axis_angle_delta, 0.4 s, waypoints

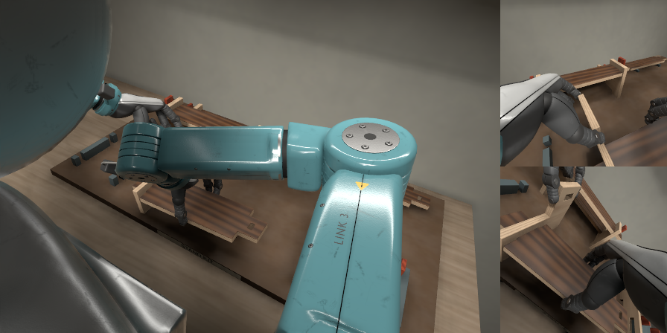R 401 48 78, 0 -11 -99, 100 3 -1, 78, tips 19 4 125, 21 97 125, 4 97 125. L 487 185 122, 0 -60 -80, -100 0 0, 46, tips 17 -4 125, 16 -84 125, 7 -45 62. Camera 67 -211 547, 69 32 -65, 48 -87 8

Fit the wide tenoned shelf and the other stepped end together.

right position: 0.0 0.1 0.0; rotation: 0.26 0.94 0.24 0.1; gripper: 8.0; thumb: 0.0 -0.1 0.0; index: 0.0 0.1 0.0; middle: 0.0 0.1 0.0
left position: 0.0 0.0 -0.6; rotation: 0.68 0.73 0.08 0.5; gripper: 3.1; thumb: -0.3 -3.0 -0.3; index: 0.2 2.8 -0.5; middle: 0.0 0.0 0.0
